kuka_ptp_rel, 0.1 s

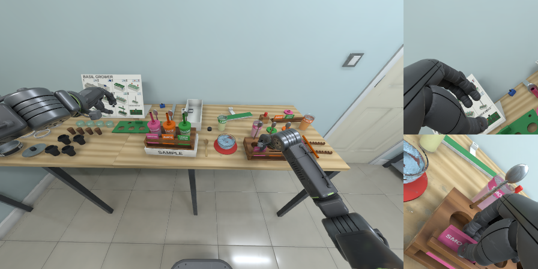R joints 27 37 -19 98 28 -73 25, 587 -296 84, 6 1 -100, 100 -7 6, 1, tips 12 32 105, 19 45 106, 5 46 105, -9 36 47, -18 35 43. L joints 121 81 -110 124 44 -50 62, 548 320 347, 52 -1 -86, -86 -1 -52, 20, tips 12 -23 105, 20 -56 105, 5 -56 105, -8 -34 56, -18 -33 50. Torso joints 774. Base. Head 0 43. Camera 136 0 600, 73 0 -68, 0 -100 0

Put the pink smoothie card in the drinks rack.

R: SET_thumb({thumb_x -0.9, thumb_y -4.1, thumb_z 1.0})
R: SET_index({index_x 0.2, index_y 2.0, index_z 0.9})
R: SET_middle({middle_x 0.0, middle_y 2.0, middle_z 0.9})
L: GRIP(20.8)
